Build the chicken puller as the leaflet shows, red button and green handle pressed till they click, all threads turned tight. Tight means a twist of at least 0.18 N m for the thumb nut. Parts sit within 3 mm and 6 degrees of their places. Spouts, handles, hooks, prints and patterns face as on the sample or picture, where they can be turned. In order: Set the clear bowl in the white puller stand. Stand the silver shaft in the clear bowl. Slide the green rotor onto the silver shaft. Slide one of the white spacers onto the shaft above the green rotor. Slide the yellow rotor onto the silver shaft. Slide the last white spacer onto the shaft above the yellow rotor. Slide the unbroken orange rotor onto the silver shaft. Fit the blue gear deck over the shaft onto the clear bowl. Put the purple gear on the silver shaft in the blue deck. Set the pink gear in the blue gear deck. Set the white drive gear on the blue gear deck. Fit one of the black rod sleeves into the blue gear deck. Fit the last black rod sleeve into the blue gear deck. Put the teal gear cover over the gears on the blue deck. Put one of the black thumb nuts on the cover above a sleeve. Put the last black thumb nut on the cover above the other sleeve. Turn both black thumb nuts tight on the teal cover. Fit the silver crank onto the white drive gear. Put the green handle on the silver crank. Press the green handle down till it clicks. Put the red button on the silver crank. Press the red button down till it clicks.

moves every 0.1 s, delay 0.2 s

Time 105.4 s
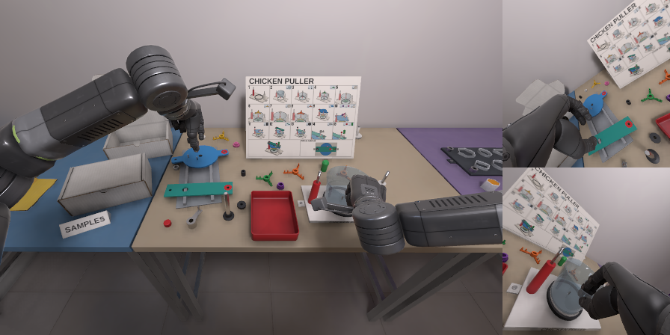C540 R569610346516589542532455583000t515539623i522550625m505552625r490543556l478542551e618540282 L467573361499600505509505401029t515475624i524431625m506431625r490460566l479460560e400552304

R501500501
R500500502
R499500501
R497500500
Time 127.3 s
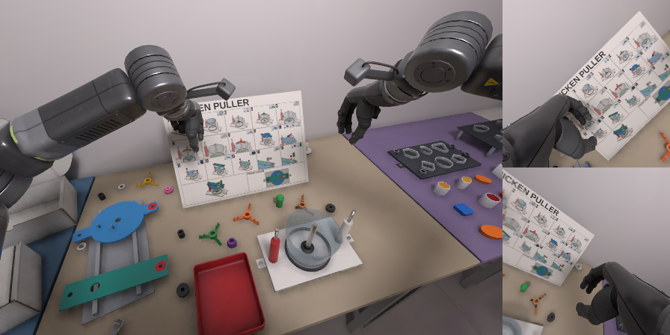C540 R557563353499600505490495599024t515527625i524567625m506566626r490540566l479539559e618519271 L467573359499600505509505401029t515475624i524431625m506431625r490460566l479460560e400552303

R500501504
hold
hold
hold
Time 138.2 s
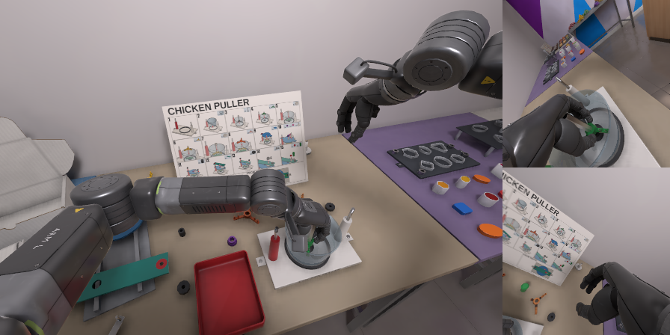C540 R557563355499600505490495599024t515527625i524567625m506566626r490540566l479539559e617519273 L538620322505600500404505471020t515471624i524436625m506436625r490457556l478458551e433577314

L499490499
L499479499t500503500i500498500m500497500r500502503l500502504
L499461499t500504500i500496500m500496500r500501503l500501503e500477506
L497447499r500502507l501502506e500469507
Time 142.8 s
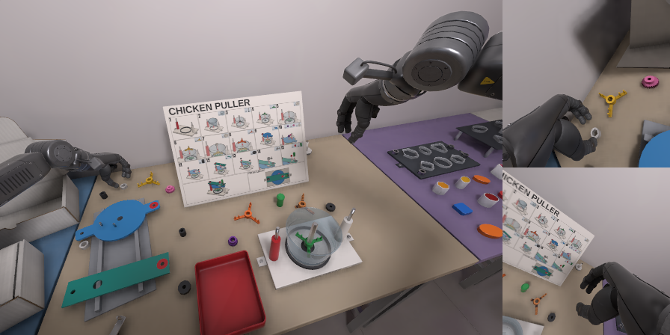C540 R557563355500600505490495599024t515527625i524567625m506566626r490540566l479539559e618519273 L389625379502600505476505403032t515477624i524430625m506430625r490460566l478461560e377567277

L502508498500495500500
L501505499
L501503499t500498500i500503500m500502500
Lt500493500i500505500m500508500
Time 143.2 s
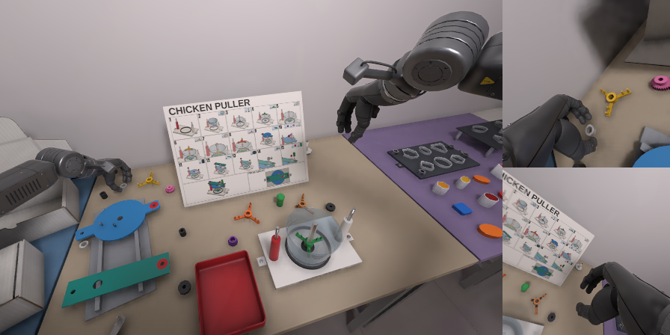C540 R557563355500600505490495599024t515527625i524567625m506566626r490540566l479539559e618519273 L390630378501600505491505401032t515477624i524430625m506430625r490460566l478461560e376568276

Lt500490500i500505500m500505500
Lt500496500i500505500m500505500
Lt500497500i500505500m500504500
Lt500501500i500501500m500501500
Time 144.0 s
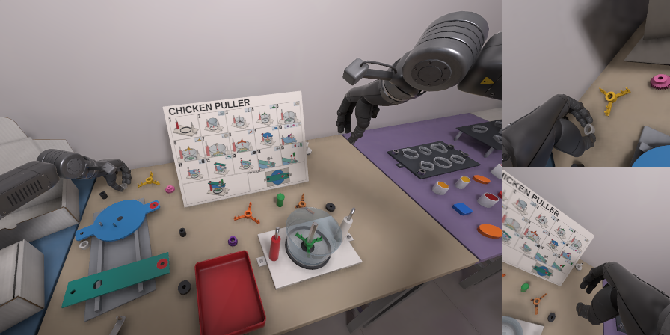C540 R557563355500600505490495599024t515527625i524567625m506566626r490540566l479539559e618519273 L390631378501600505491505401016t515468624i523438625m506437625r490460565l479461559e376568276

Li500504499m499506498r500500497l501500497
Lt500492498l501500498
Lr500500497l500500498
L501497499r500500497l500500498
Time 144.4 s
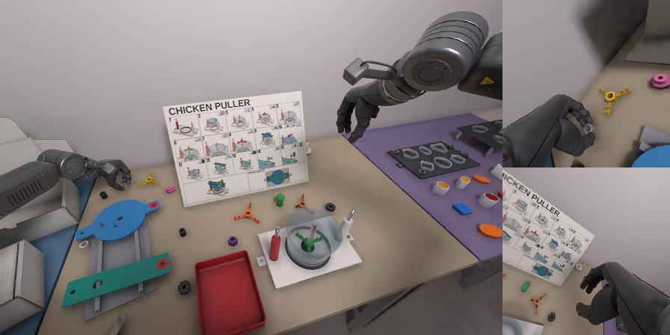C540 R557563355500600505490495599024t515527625i524567625m506566626r490540566l479539559e618519273 L390631378501600505491505401015t515467623i523439625m506437625r490460562l479461555e376568276

L501490498
L505482496500501501500r499499498l500499498
L519476486500504501500
L534474476500507500500
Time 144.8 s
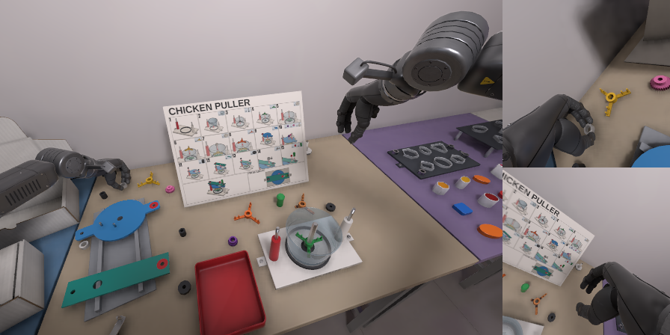C540 R557563355500600505490495599024t515527625i524567625m506566626r490540566l479539559e618519273 L390629378501600505491505401015t515468624i524439625m506437625r491460559l479461553e376568276

L545475469500510500500t500491498r500499499l500499499
L551479467500512500500e492488486
L555482467500513500500
L556483468500514499500i499504499r500499499l500499499
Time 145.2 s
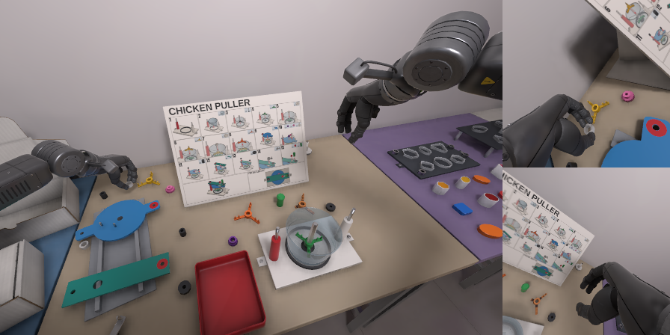C540 R557563355500600505490495599024t515527625i524567625m506566626r490540566l479539559e618520273 L405619368501600505480506402014t515468624i524439625m506437625r490459557l478459552e373564270

L557485469499516499500
L557485470499517500500
L559486471500518500500
L559487472500518499500
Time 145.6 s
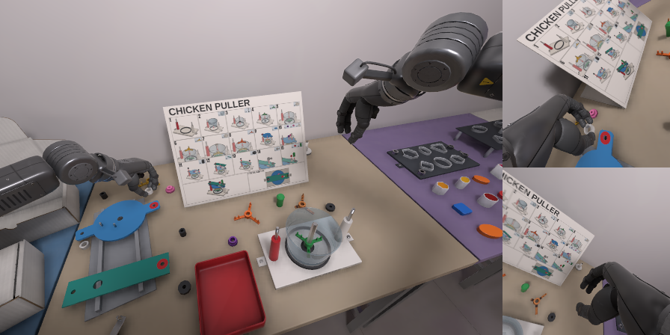C540 R557563355500600505490495599024t515527625i524567625m506566626r490540566l479539559e618520274 L428613355502600505460505409014t515468624i523439625m506437625r490458556l478458551e371561267

L559487473499518499500
L559487474499518500500e513502525
L559488475500519500500e517502529
L560489476500519500500e520504532
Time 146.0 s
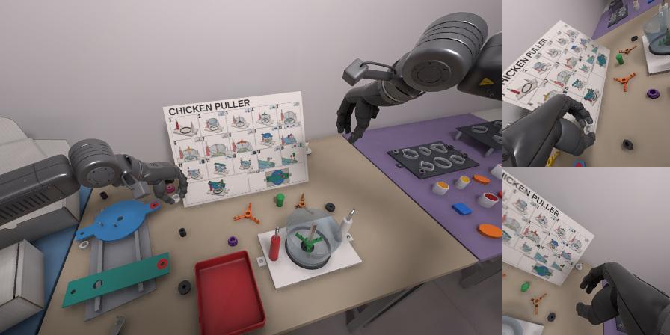C540 R557563355500600505490495599024t515527625i524567625m506566626r490540566l479539559e618520274 L453607344503600504437505422014t515468624i523439625m506437625r490458556l478458551e374563273

L561489476500518500500
L560488478500518500500
L561489478500518499500
L562490480500517499500t499491498m501505499r500499499
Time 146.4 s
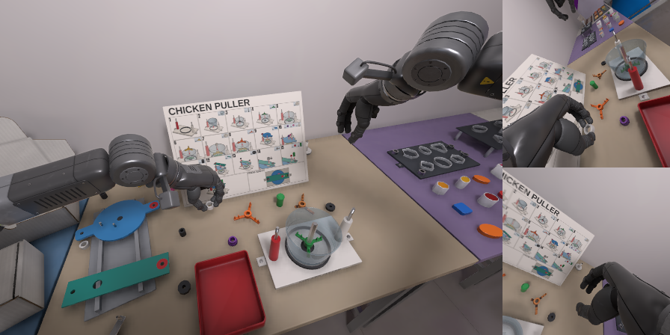C540 R557563355500600505490495599024t515527625i524567625m506566626r490540566l479539559e618519273 L478603334504600503419505442014t515468624i523439625m506437625r490458556l478458551e383564287

L562491481499516500500e548499538
L562490483500515500500e551497535
L563491484500514499500e555497531
L562492486500513499500
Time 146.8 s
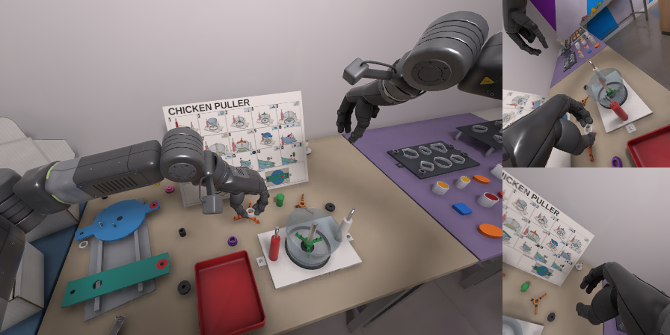C540 R557563355500600505490495599024t515527625i524567625m506566626r490540566l479539559e617519273 L504599326505600501407505463015t514468624i523439625m507437626r490457556l478458551e400565303

L560494489500511499500
L554496492500509500500
L538501496500506500500
L521504500501503499500
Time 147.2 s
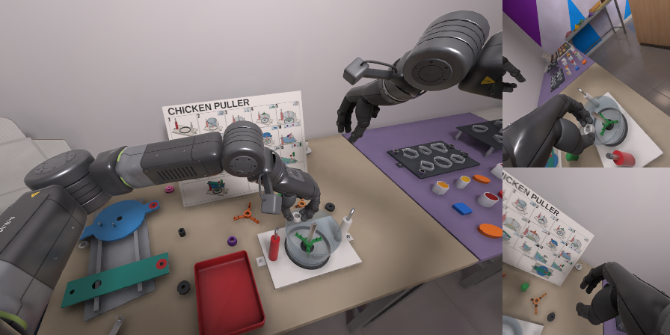C540 R557563355499600505490495599024t515527625i524567625m506566626r490540566l479539559e617519273 L529596321505600500402505480015t514468624i523439625m507437626r490457555l478458551e423564315

L506504501
L500503500
hold
hold
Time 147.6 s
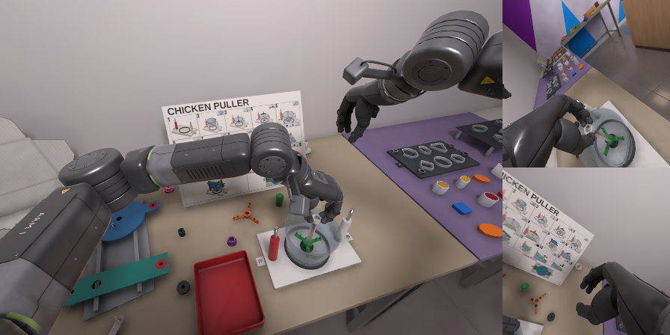C540 R556563355499600505490495599024t515527625i524567625m506566626r490540566l479539559e617519273 L538598321505600501401505485015t514468624i523439625m507437626r490457555l478458551e434565317

Lt501491497m499506497
L499499499
hold
hold
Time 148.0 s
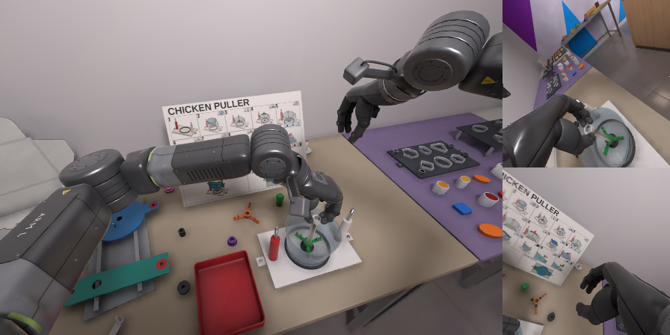C540 R557563355499600505490495599024t515527625i524567625m506566626r490540566l479539559e617519273 L538598321505600501401505485014t514468624i523439625m507437625r490457555l478458551e435565317

L497499499
L496499499
hold
hold
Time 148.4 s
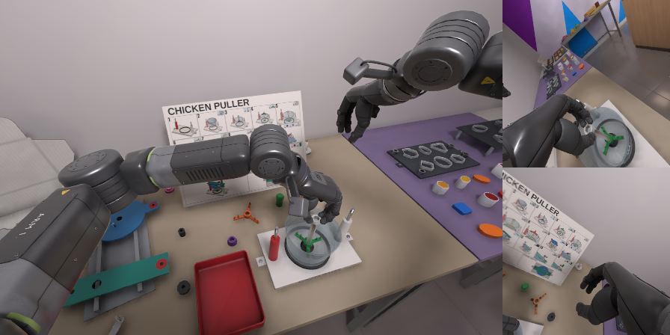C540 R557563355499600505490495599024t515527625i524567625m506566626r490540566l479539559e617519273 L538598321505600501401506484014t515468624i523439625m506437625r490457555l478458551e434565317

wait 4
L499502498500498500500
L500504497500496500500
L500504497
L499503498
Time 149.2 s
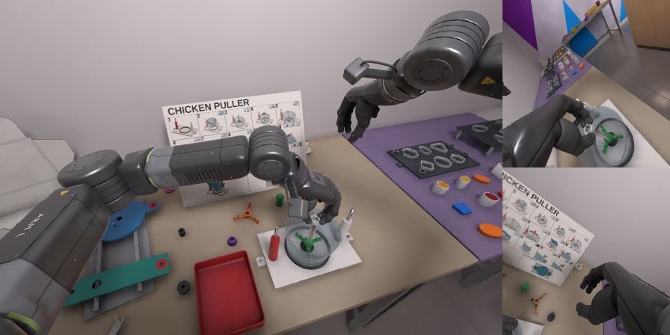C540 R557563355499600505490495599024t515527625i524567625m506566626r490540566l479539559e617519273 L537599321505600501402505483014t515468624i523439625m506437625r490457555l478458551e434566317

L499503499500499500500
L499503500
L499503499
L499503499
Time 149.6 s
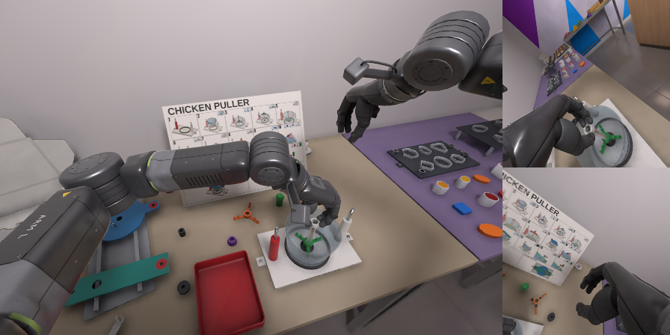C540 R557563355499600505490495599024t515527625i524567625m506566626r490540566l479539559e617519273 L538601321505600501402505480014t515468624i523439625m506437625r490457555l478458551e434567316

hold
hold
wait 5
L500514500501501500500
L500528500
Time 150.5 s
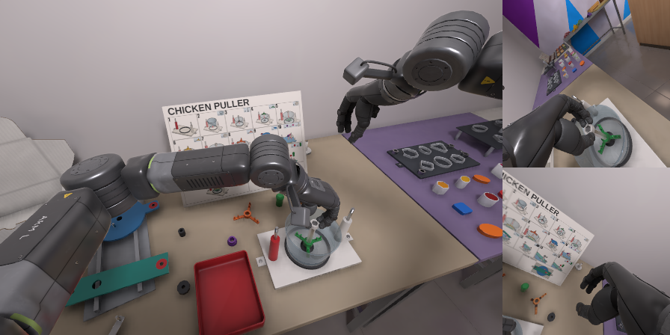C540 R557563355499600505490495599024t515527625i524567625m506566626r490540566l479539559e617519273 L538602321505600501402505480014t515468624i523439625m506437625r490457555l478458551e434567316

L499533499500502500500e498516496
L499528499500502499500
L499522499500502499500
L499515499
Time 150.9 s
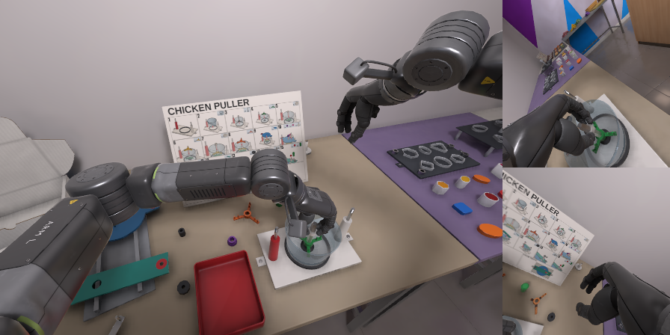C540 R557563355499600505490495599024t515527625i524567625m506566626r490540566l479539559e617519273 L538612321505600501402505482014t515468624i523439625m506437625r490457555l478458551e434572315

L499509500500501500500t502490497m500505499
L499505499
L499502499
hold
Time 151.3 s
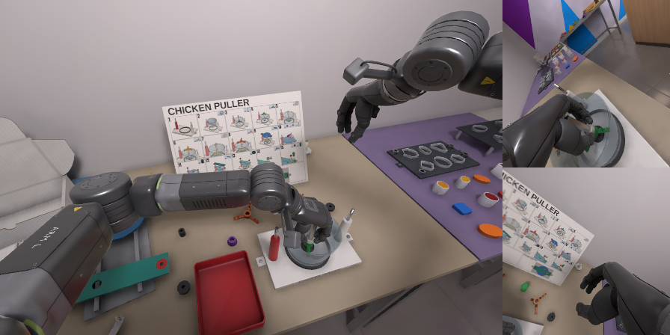C540 R557563355499600505490495599024t515527625i524567625m506566626r490540566l479539559e617519273 L538619321506600501401506484014t515468624i523439625m506437625r490457555l478458551e433576314

Lt500493498m500504498
Lt500494498i500503499
Lt500496499i500502499m500503499
Lt500498500i500501500m500501500
L499498499t501500500i500499500m500499500
Lt500501500i500499500m500499500
Lt500502500i500498500m500498500
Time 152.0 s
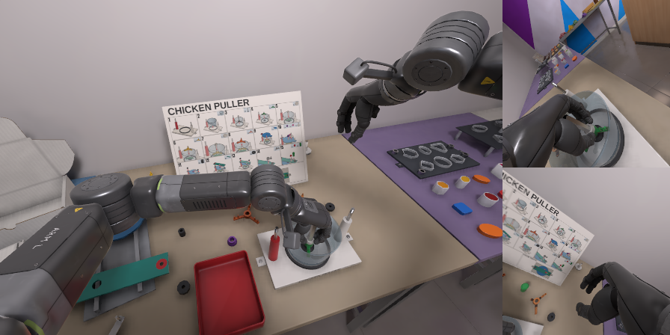C540 R557563355499600505490495599024t515527625i524567625m506566626r490540566l479539559e617519273 L538620321506600501401506484016t515468624i524439625m506437625r490457555l478458551e433577314

L499499499i500498500m500498500
L499498499
L499490499t500501500i500498500r500501502l500501501
L499479499t500501500r500502506l501502505
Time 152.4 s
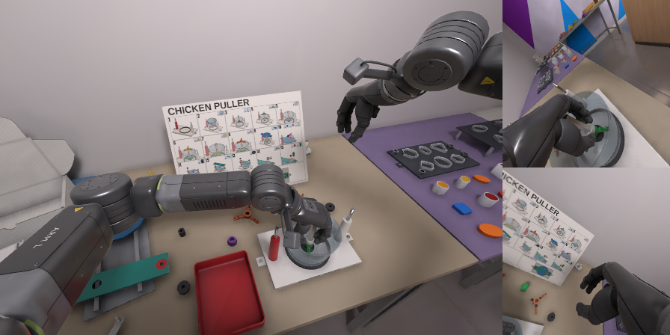C540 R557563355499600505490495599024t515527625i524567625m506566626r490540566l479539559e617519273 L538620321506600501401506484019t516470624i524437625m506435626r490457555l478458551e433577314

L499462499t500502500r500501504l500502504
L497450499t500504500i500497500m500498500r500501507l501502504
L488452501500498500500t500504500i500496500m500497500l500501504
L476465504500495500500t500503500r500501505e480478500
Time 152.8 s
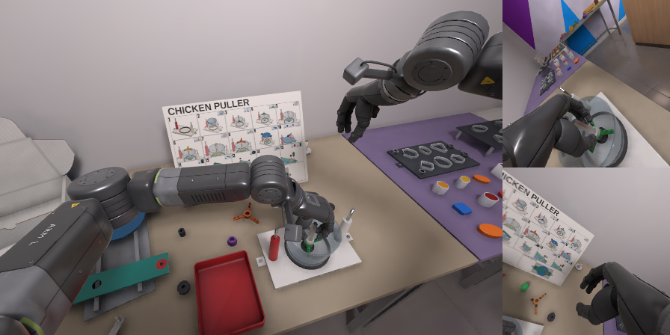C540 R557563355499600505490495599024t515527625i524567625m506566626r490540566l479539559e617519273 L538612321506600501401506484022t515471624i524435625m507434625r490459560l478460554e433573315

L459479508500491500500l500500503
L445492511500488500500
L438501513500485500500
L437504514500483500500
